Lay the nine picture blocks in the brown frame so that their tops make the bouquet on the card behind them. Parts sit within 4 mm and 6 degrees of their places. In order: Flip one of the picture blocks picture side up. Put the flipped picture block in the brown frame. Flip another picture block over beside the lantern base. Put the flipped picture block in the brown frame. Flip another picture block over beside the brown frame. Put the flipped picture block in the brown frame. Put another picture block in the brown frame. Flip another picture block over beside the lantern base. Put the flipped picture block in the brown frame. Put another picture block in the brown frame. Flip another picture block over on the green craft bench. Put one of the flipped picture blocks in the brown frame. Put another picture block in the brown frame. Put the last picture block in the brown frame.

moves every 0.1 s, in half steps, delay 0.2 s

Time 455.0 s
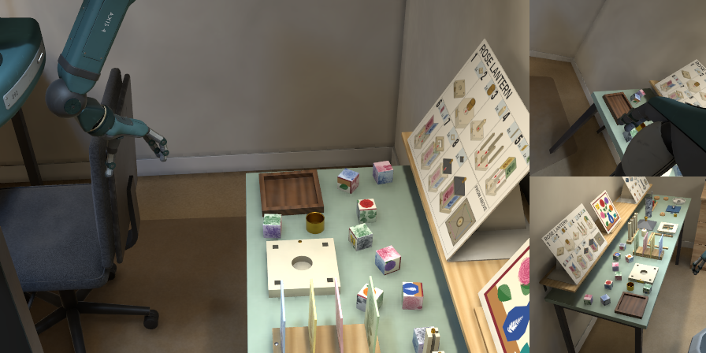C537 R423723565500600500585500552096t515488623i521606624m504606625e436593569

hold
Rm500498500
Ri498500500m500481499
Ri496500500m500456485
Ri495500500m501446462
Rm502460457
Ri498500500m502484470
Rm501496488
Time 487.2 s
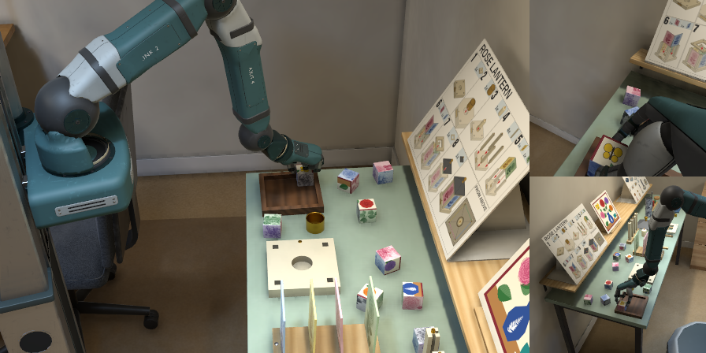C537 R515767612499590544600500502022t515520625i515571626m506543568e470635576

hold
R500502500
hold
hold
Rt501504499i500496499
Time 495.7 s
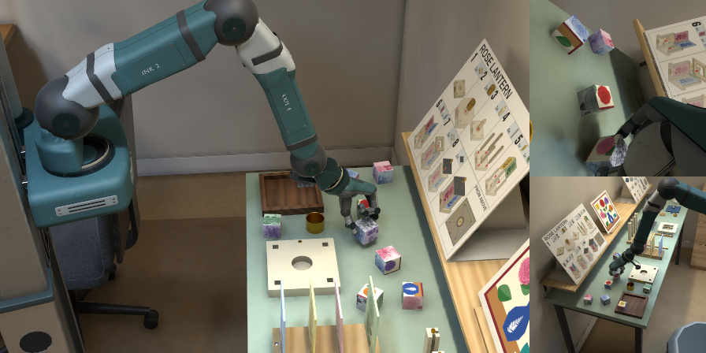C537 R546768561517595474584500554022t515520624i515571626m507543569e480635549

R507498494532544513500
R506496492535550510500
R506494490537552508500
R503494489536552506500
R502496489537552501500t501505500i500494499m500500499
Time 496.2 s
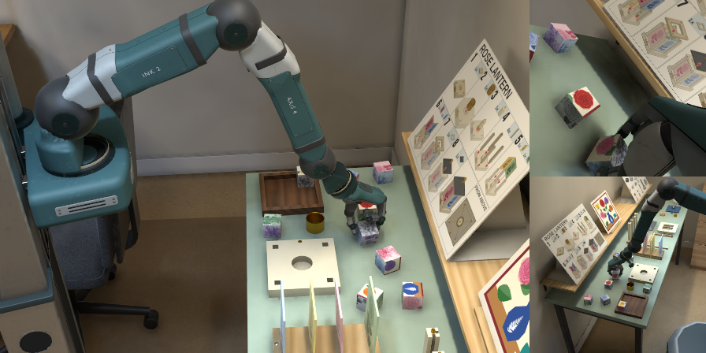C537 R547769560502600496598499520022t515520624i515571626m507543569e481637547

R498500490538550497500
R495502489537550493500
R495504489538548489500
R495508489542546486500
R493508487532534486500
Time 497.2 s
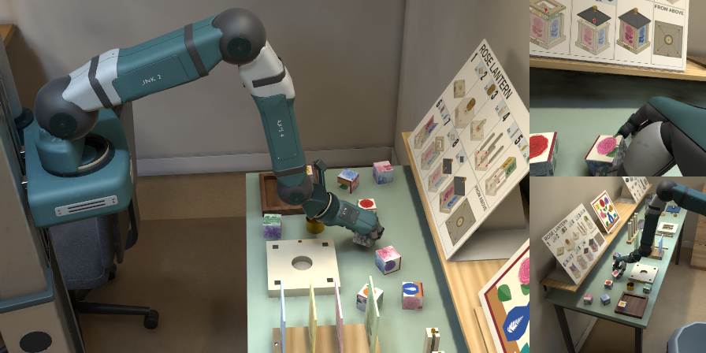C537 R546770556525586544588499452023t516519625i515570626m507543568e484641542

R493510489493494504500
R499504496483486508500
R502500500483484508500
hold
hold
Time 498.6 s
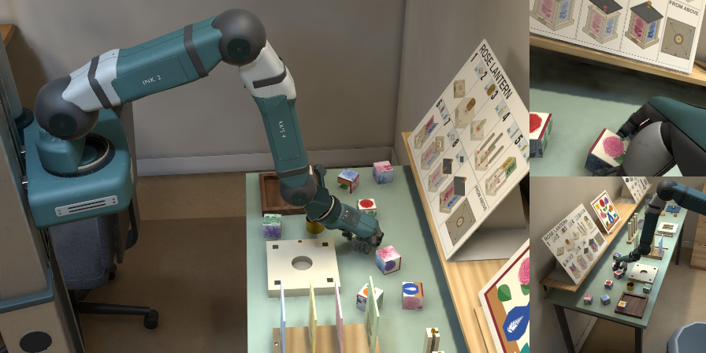C537 R544772553516592536592500460031t516514625i515576626m507543569e484640541

R500494500t499501500m500500502
R500482500
R500468502
R500456502502502500500
R501468504504502499500
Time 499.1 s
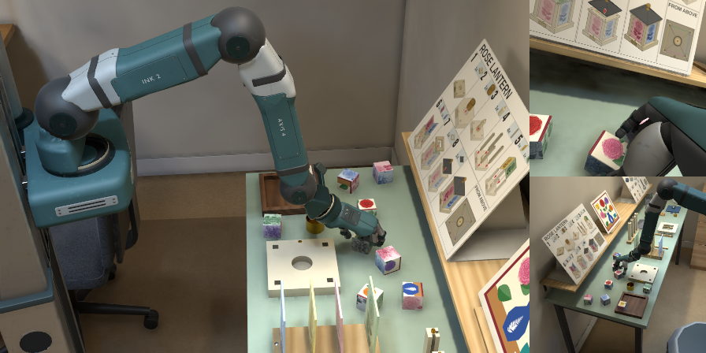C537 R544770553516592536592499460036t515511625i515582625m507543574e483639541

R501502504504504499500
R501526504504504499500
R502526501
R500516500
hold
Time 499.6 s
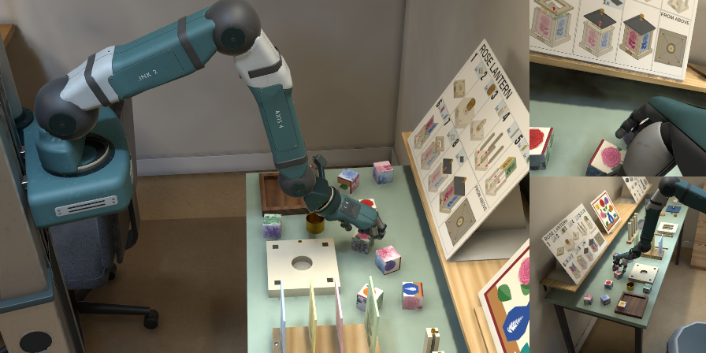C537 R545767554518591539590500457036t515511625i515582625m507543574e482636541

hold
hold
Rt500504500i500495501
hold
Ri500495500
Rt500504500i500494500
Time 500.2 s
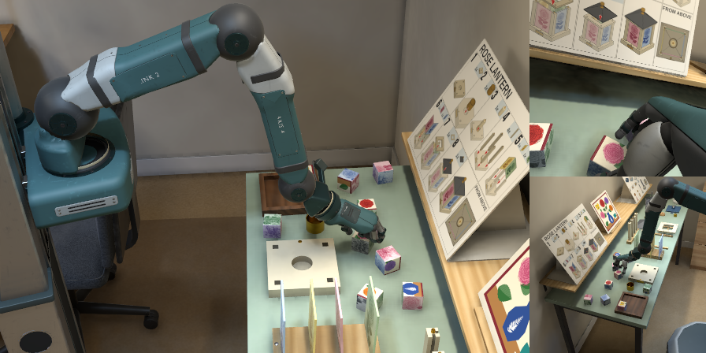C537 R545769554518590539590500457033t515513625i515579626m507543574e483638541

Rt500504500i500494500
Rt500504500i500494500
Rt500505500i500493500
Rt500505500i500493500
Rt500504499i501495499
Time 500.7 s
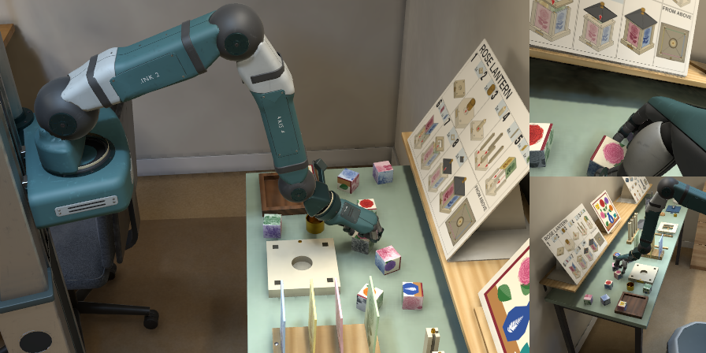C537 R545769554518590539590500457024t515518625i515571626m507543574e483638541

Rm500500498
R500492502m500500497
R499478502m500500497
R491466521500496500500m500500497
R476460553500488500500
R462460579500482500500
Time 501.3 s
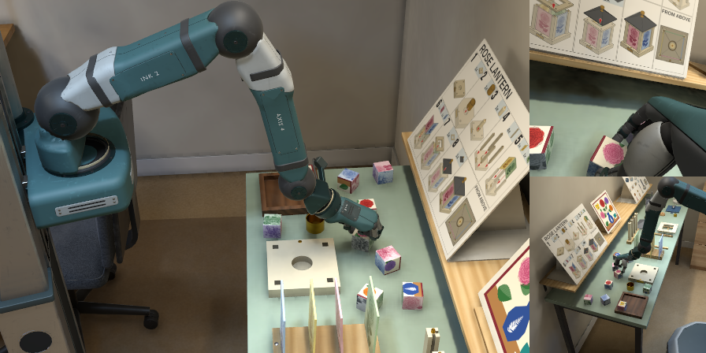C537 R545767554518590539590500457023t515518624i515570626m507543571e482636541

R453466594500480500500
R446472598500478500500
R440476599500478500500
R435480598502478500500
R429482596502476500500
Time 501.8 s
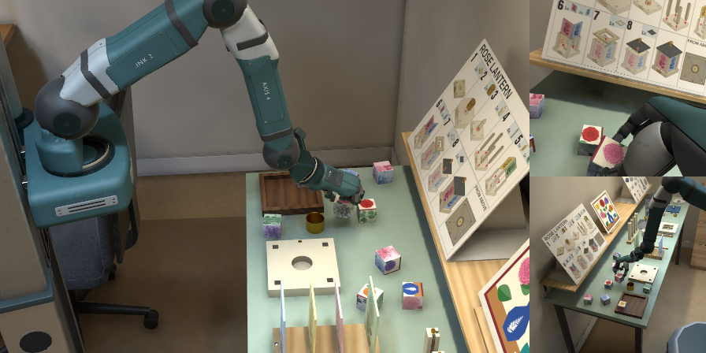C537 R534757574512590541596499472023t515518624i515570626m507543569e475626552

R424484593500476502500
R418488588500476502500
R417494582502476500500
R418502576502476500500
R434520559500482502500
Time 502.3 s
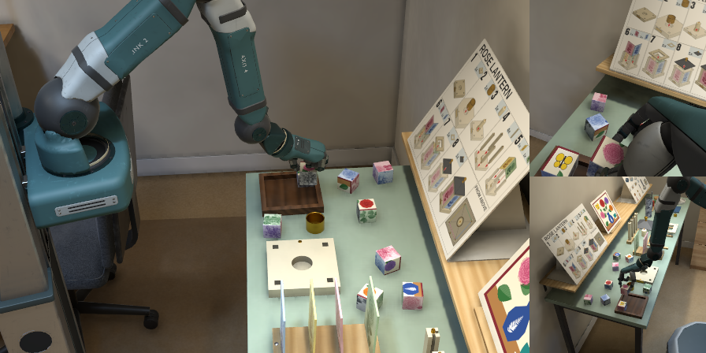C537 R514752598503590543600500494023t515518624i515570626m507543569e466620566

R461542534500490502500
R483548514t501505499m500501499
R493538506
R499520502
R498508500
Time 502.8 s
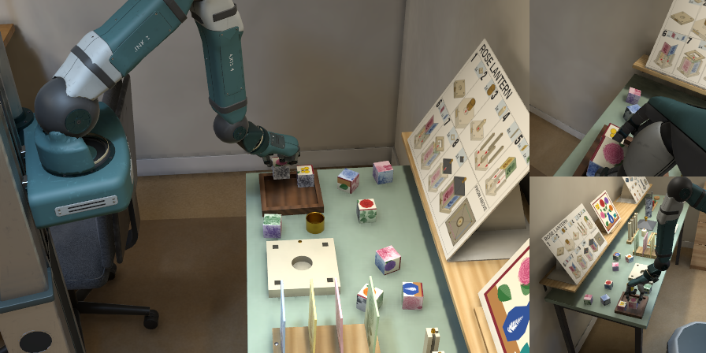C537 R500759610497590543600500507023t515518624i515570626m507544569e464626576

hold
R500500500
hold
R500504500
R500514500
R500520502
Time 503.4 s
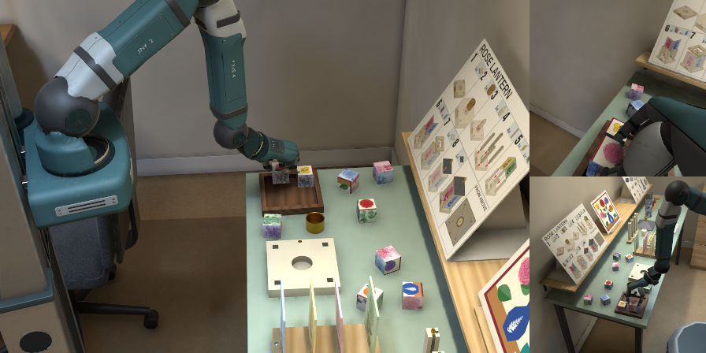C537 R500762610497590543600500507023t515519624i515570626m507544568e466629577

R501518504500500500500
R499514506
R499510504
R500506502
R500504500
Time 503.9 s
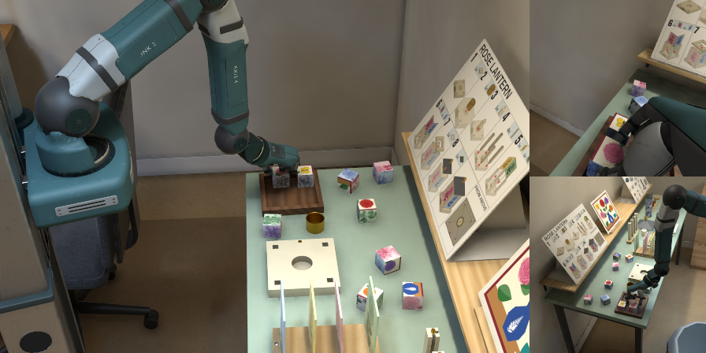C537 R500766611497590544600500507023t515519624i515570626m507544568e467633579

hold
R500502500500500500500
hold
hold
Rt501503500i500497499
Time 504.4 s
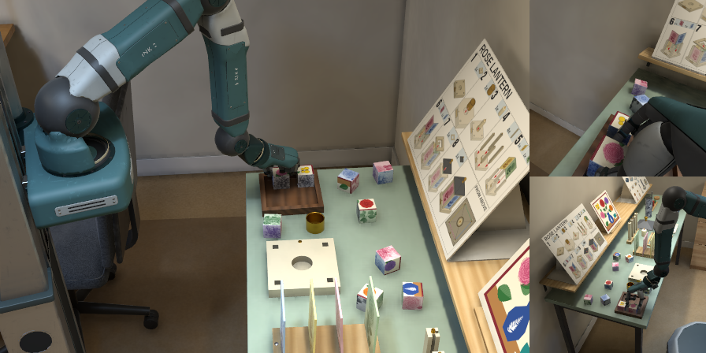C537 R500767611497590544600500507023t516519624i515570626m507544568e468634579

Rt500501500i500499500
Rt500499500i500501500
Rt500497500i500503500
Rt500495500i500505500
Rt500494500i500509500m500500503
Rt500499500i500506500m500499504
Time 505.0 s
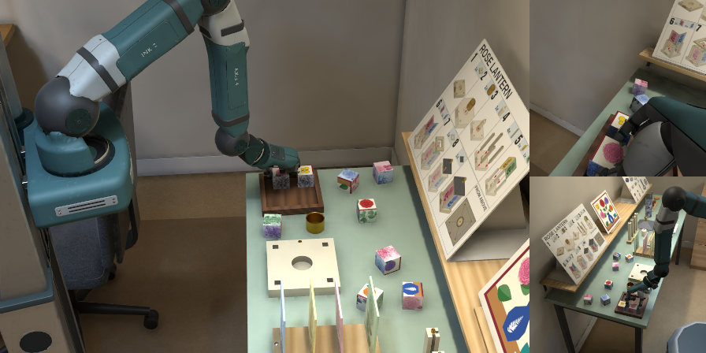C537 R500768611497590544600500507026t516517624i515572625m507544568e468634579

Ri500504500m500499504
R500498500i500504500m499500503
R500486500
R504470499t499500500
R516450496505508503500m500500501
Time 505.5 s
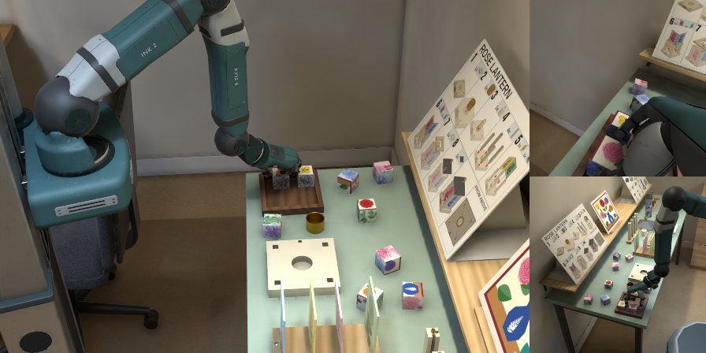C537 R500767611497590544600500507031t516514624i515577625m506543573e467634579

R535440490508518506500i500499500
R564458476513530511500
R592484465520544516500
R603504458523548517500
R602514455522548515500
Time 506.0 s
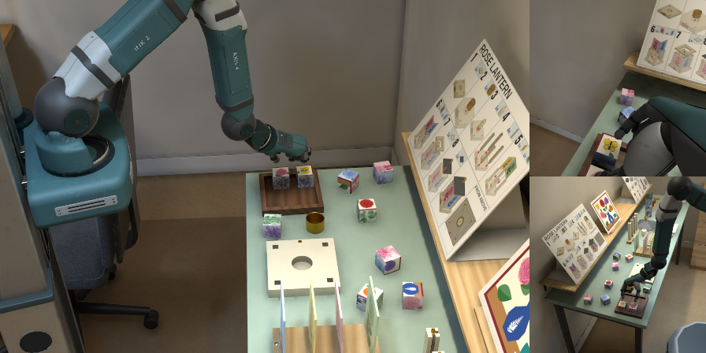C537 R510756608500586551599506490032t515514624i515579625m506544574e467625571

R594520456521544511500
R585526461519538510500
R561528473512524507500
R534524488505512503500
R513512495
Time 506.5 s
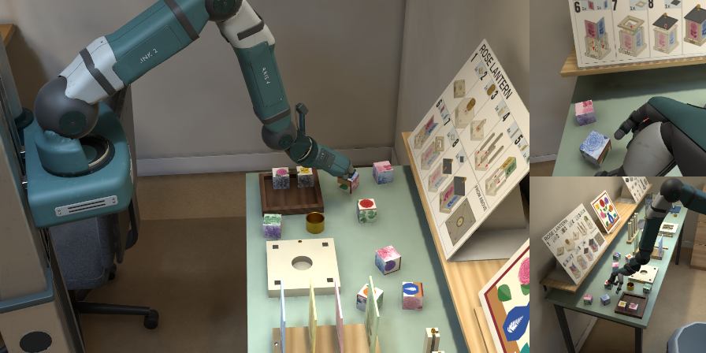C537 R534759600511576564587523457032t515514624i515579625m506544574e474632565

R505504495500502500500
hold
hold
R501516514500498500500t500498500i500503500
R505532528500496500500
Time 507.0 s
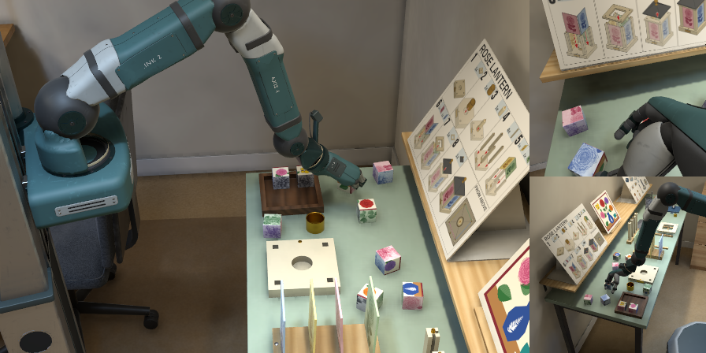C537 R539763598514574566584526453032t515514624i515579625m506544574e477636564

R505538530500496500500t500498500i500502500
R504532526501496498500
R503524520501496498500
R503516514
R502508508
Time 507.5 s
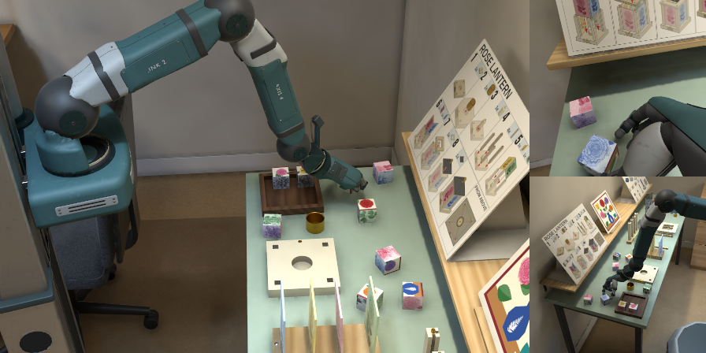C537 R540770604512574566586526456035t515512624i515582625m506544574e478643568

R500502502
hold
hold
Rt500506500i500495500
hold
Ri500495500
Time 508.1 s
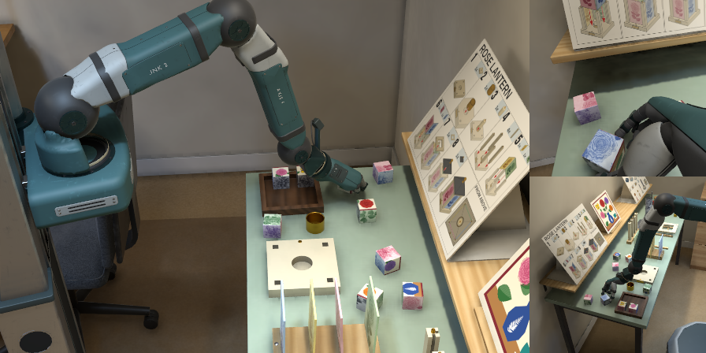C537 R540772606511574567586526457035t515512624i515582625m506544574e479646569

Rt500504500i500495500
Ri500495500
Rt500504500i500495500
Rt500501500i500498500
Rt500503499i500496499m500500498
R500498500498498500500m500500497
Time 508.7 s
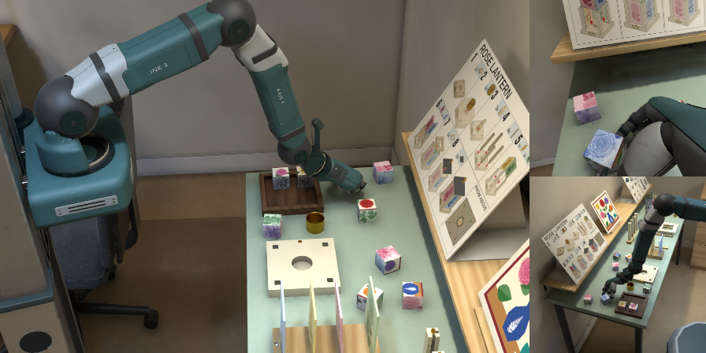C537 R540772606511574567586526457025t515519624i515574626m506544574e479646569

R503494503489492507500t500505499i500495499m500500497
R505488505478482512500m500500497
R508484506469470516500t501504500m500500497
R510484508463460517500
R511484510462452513500
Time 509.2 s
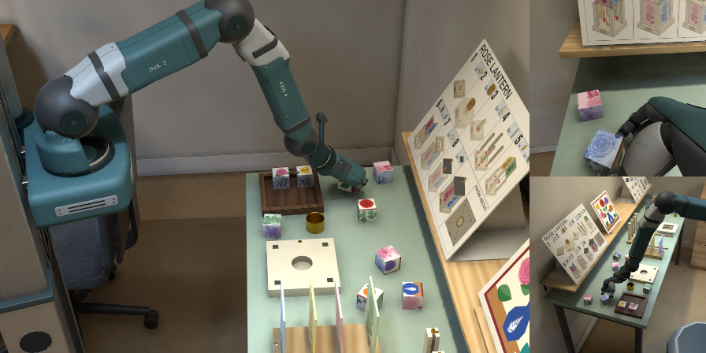C537 R540771607501581559589526462024t515519624i515573625m506544570e478644569

R509488510465446510500
R506492509468444506500
R504494509471442501500
R505496511475442498500
R503496512476442495500
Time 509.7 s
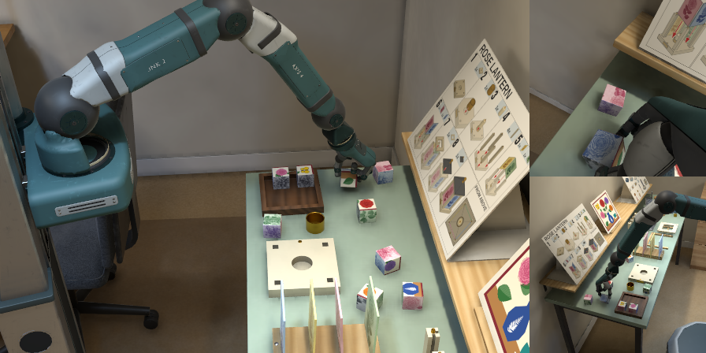C537 R541768608473594522596528499024t515519624i515573625m506544569e477643569

R500498510478440493500
R498498511479440491500
R497500511481442490500
R494500510483442488500
R492502508484442483500t499504500
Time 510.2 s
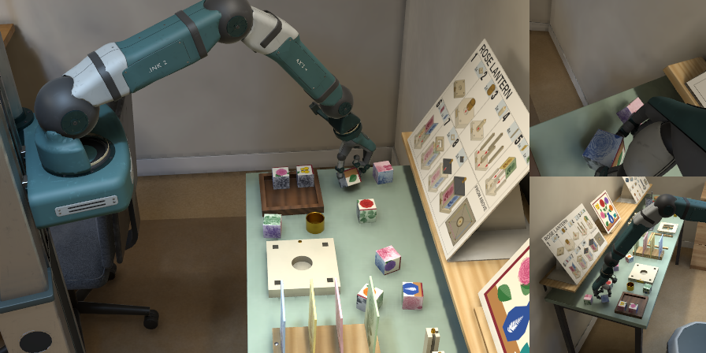C537 R542768609477596486585527545024t515519624i515573625m506544569e477645572

R491502506485440481500
R491504506484442477500
R489508505488448476500
R484508504496472483500
R483506504504496491500
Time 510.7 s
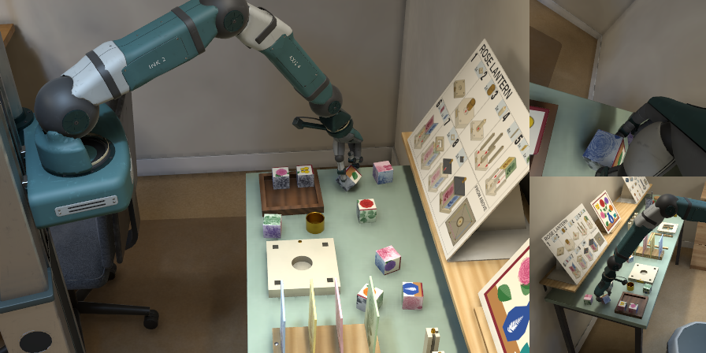C537 R541768610508594467554524580024t514519625i515573625m506544569e475644575

R484508504509506494500
R484510504511510493500
R486510503511510495500
R490508500509506496500
R494504499
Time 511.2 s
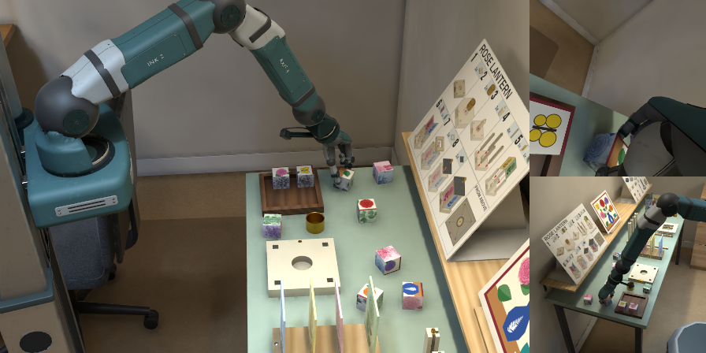C537 R537771611517594472554515583023t514520625i515572625m506544568e474642576

hold
R498502500500500500500
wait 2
R500502500497492497500
R498502500494484491500
R496502501492478483500
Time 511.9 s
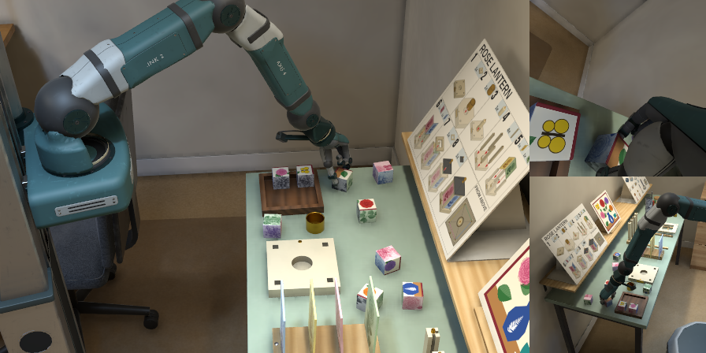C537 R536771612519595474556511582023t514520625i515572625m506544568e473642576

R496502501491474480500
R496502499491476482500
R496502499492482485500
R498502500496490493500
hold
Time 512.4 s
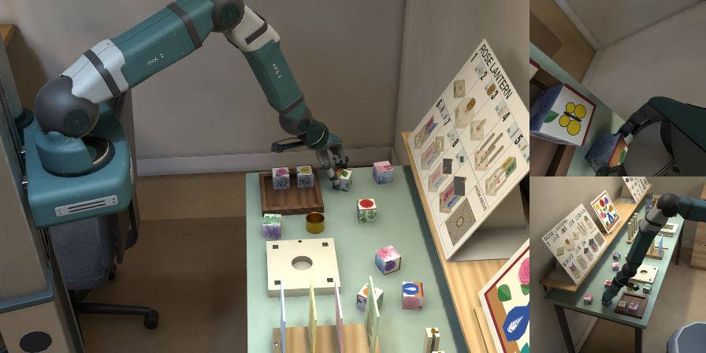C537 R536771612537589473541511591023t514520625i515572625m506544568e473642577

hold
Rt501503499i501498500
Rt500501500i500499500
Rt500499500i500501500
Rt500497500i500503500
Rt500495500i500505500
Rt501492500i500508500m500500503
Rt501495500m500500504
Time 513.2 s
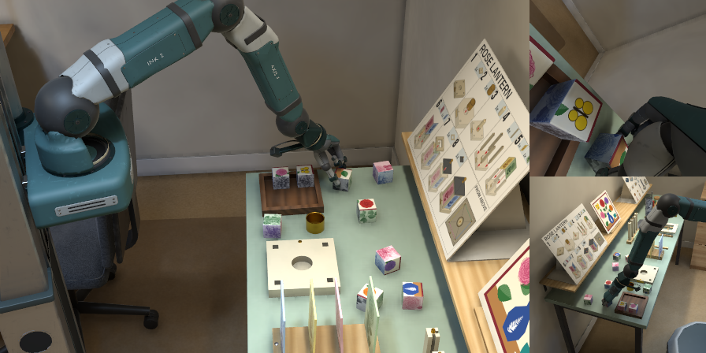C537 R536772612541587473537511592025t514518625i515574625m506544568e473642577

Rm500500504
Rm500500503
hold
R500496500
R500484500
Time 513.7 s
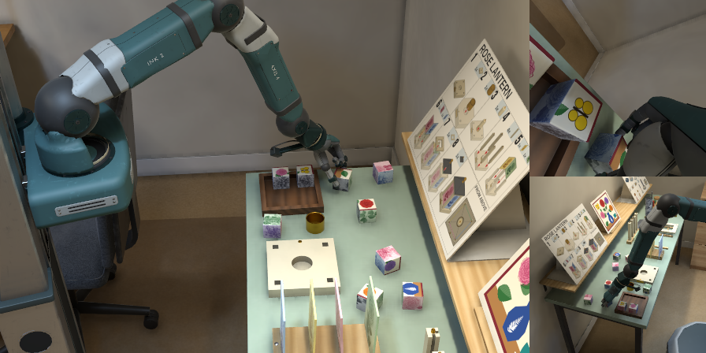C537 R536772612541587473537511592036t515512624i515581625m506543573e473642577

R500470498
R501462498509514504500
R503462497523530509500
R505474497532544513500
R507488494541552517500
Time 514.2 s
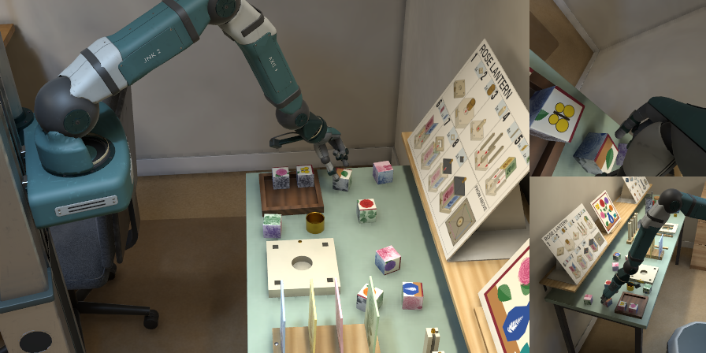C537 R536765612537589475544507590036t515512624i515581625m506543574e471638576

R509494494545558518500
R506496492545558518500
R506498490547556517500
R504500491547556517500
R504502491548554519500
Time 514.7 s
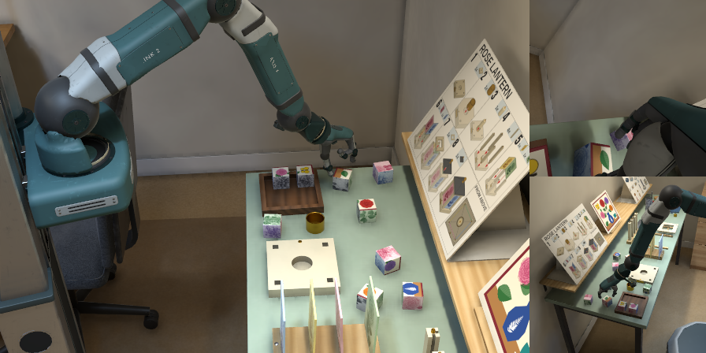C537 R537762611514599504585486551036t515512624i515581625m506543574e472635572

R503504489550554519500
R502506489551554516500
R502508489551552516500
R502516491545544516500
R501524494534534512500
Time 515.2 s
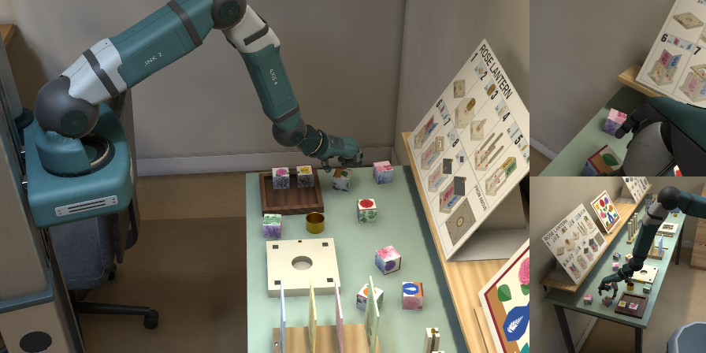C537 R537763610509591540599490501036t515512624i515581625m506543574e474637571

R501528496520520507500
R501524498
R500514498
hold
R500500500
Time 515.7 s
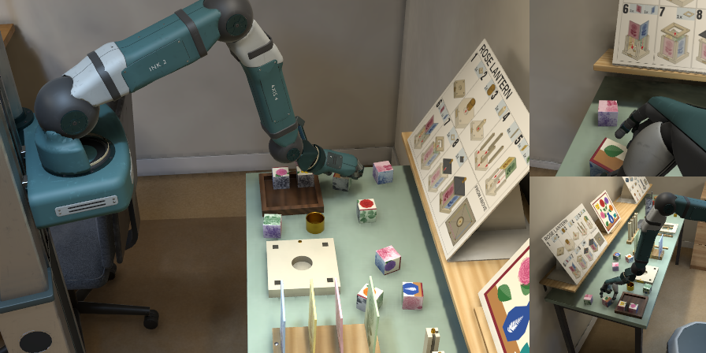C537 R538769610512581557598500479036t515512624i515581625m506543574e477644571

hold
R500500500t500505500i500495500
hold
Rt500505500i500495500
Rt500504500i500495500
Rt500504500i500495500
Rt500504500i500495500
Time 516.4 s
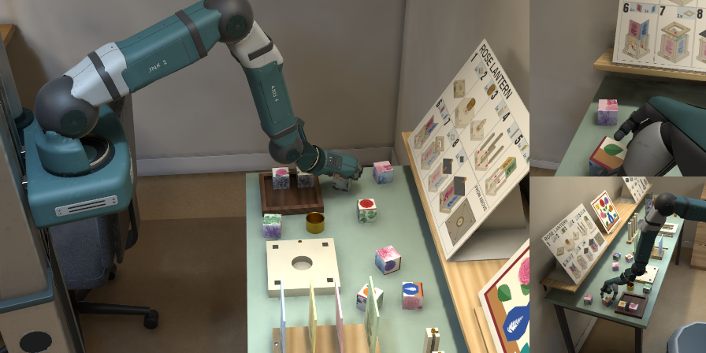C537 R538769610512581557598500479029t515516625i515577625m506543574e477645571

Rt500504500i500495500
Rt500501500i500499500
Rt500504499i500497499m500500499
Rm500500497
R500500500498498500500t500505499i500495499
R500500502488490501500m500500497
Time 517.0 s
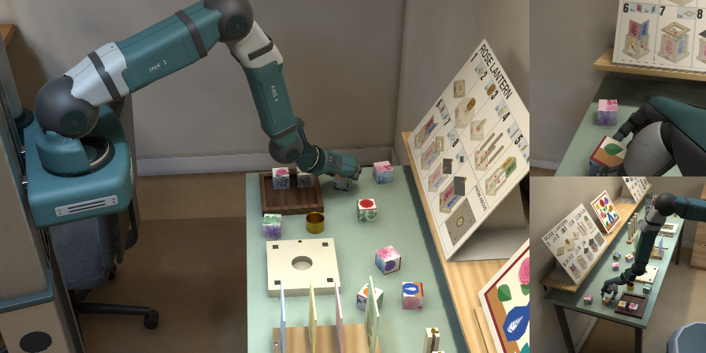C537 R538769610512581557598500479023t515519625i515572625m506543574e477644571

R503498503478482503500m500500497
R504498507468472504500
R504498507462466503500
R501498506467468502500
R501498504479478499500
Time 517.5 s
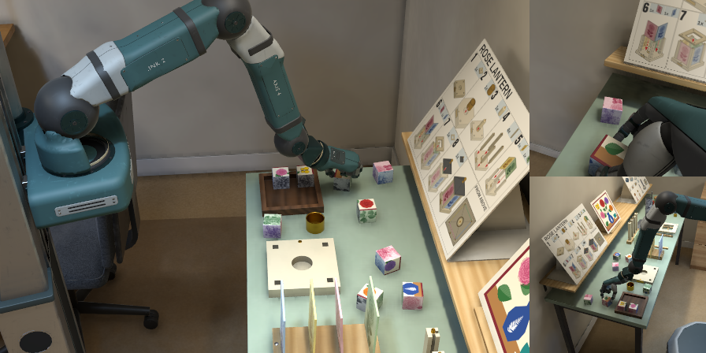C537 R538769610504589545600499492022t515520624i515572625m506544569e476642571

R500500502490488500500
R500498502
R500486500
R496468501
R476446504502500500500
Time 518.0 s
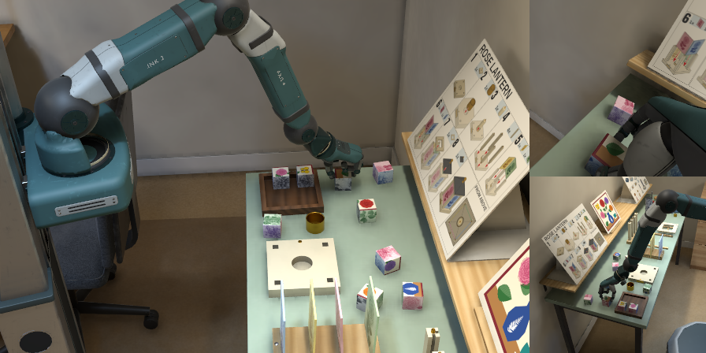C537 R538769610497596528599500510022t515520624i515572625m506543569e476641571

R450434506504498499500
R424436508504496501500
R405448509504496501500
R397460507507496502500
R390472504507496502500
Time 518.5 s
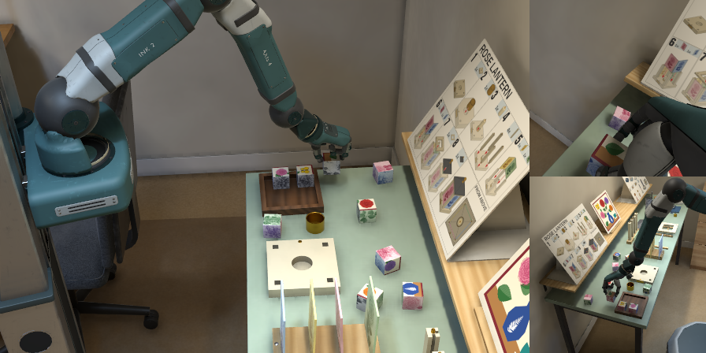C537 R528755611497595531599499511022t515520624i515572625m506543569e468627571

R386484499509496502500
R387496494509496502500
R399518492507496502500
R416538492505496503500
R450554496
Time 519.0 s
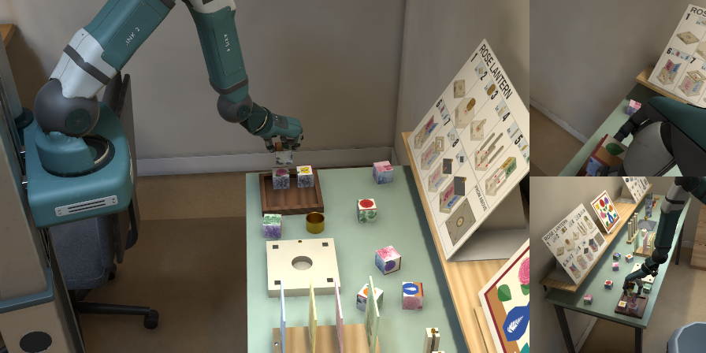C537 R499748611495593537599499515022t515520624i515572625m506543568e457615572

R480558501502500501500
R497546503
R498530500
R498514500
hold
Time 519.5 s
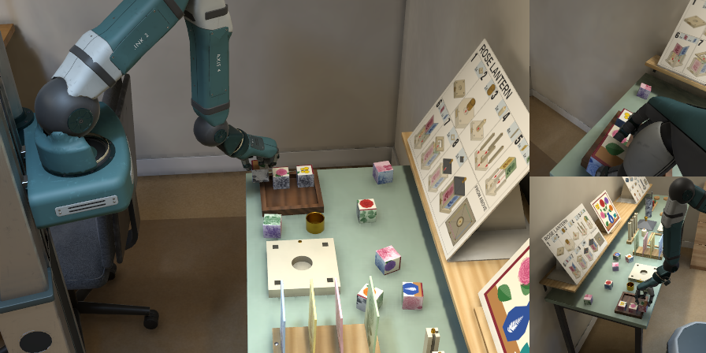C537 R487761609493591540599500516022t515520624i515572625m506543568e462626580

hold
hold
R506500501
R513500503
R515502504498500499500
R518502506
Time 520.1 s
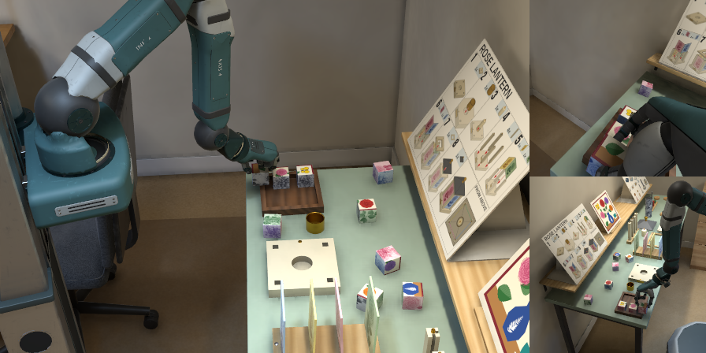C537 R487762610493591540599500516022t515520624i515572625m506543568e463628580

R517502504
R517500502
R517498502498500499500
R517498502
R513500501
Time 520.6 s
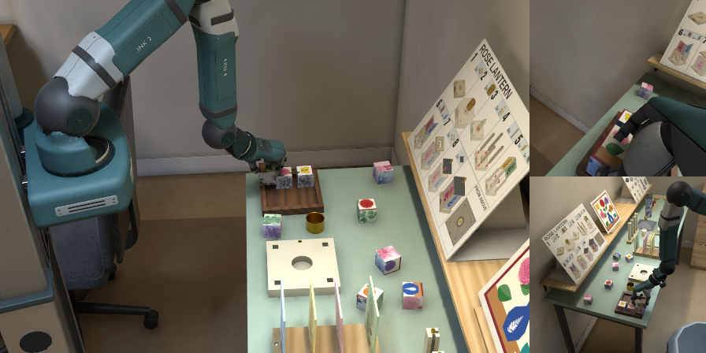C537 R492763611494592539599500516022t515520624i515572625m506543568e463628580

R508502500
R504506501
R500508500
hold
hold
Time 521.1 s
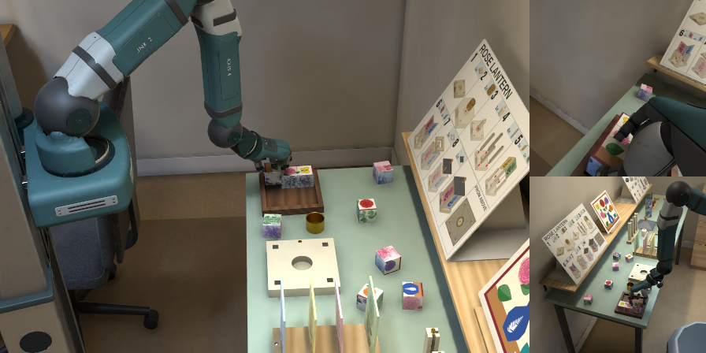C537 R495764611494592538599499516022t515520624i515572625m506543568e464629579

hold
Rt500502500i501498500
Rt500501500i499500500
Rt500498500i500502500
Rt500496500i500505500
Rt500492500i500510500m500500502
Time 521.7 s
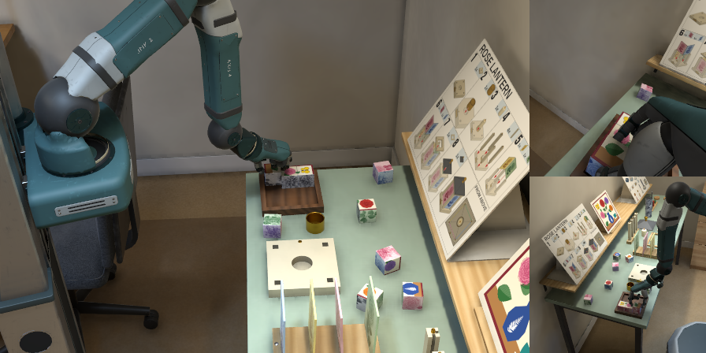C537 R495764611495592538599499516023t515519624i515572625m506543568e464629579

Ri500511500m500500503
Rt500496500i500510500m500500504
Ri500507500m500500503
Rm500500502
Rm500500502
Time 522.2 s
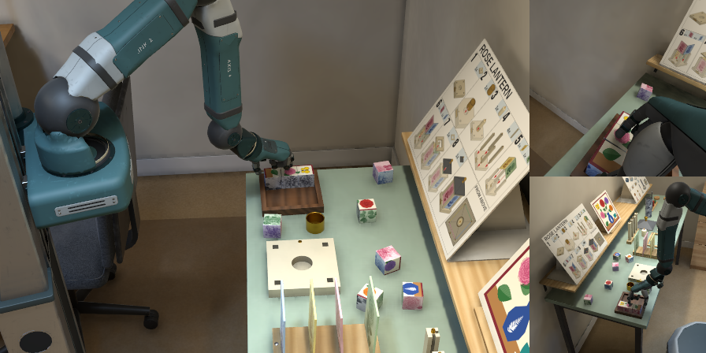C537 R495764611495592538599499516036t515512624i515583625m506543572e464629579

R500492500
R500476500i500500501
R519462495496500501500i500497501
R556454486490502502500i500496500
R588458474485504506500
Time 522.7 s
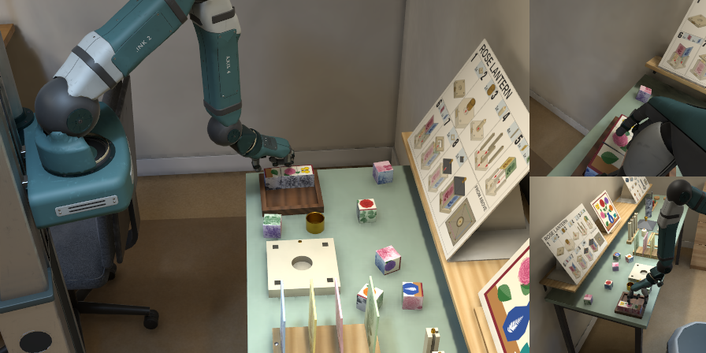C537 R495761611495593537599499516038t515511624i515586626m506543574e463627579

R608472463481504507500
R616486451480504509500
R618492443482504509500
R616498435482504509500
R613502429484504510500
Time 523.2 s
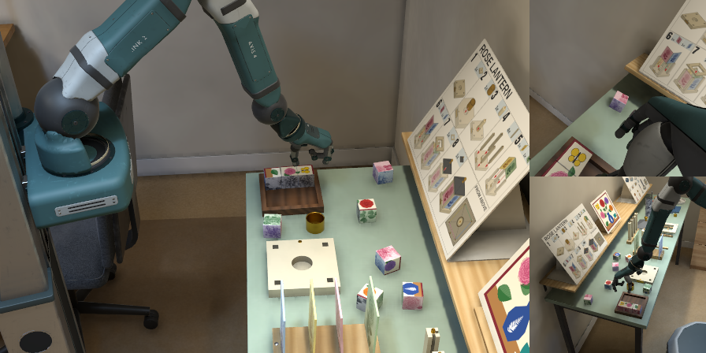C537 R524753600489597521599509512036t515511624i515582625m506543574e467621565

R603508425486504510500
R593514424486502510500
R573518437490500509500
R545522458495500505500
R521518476498500500500
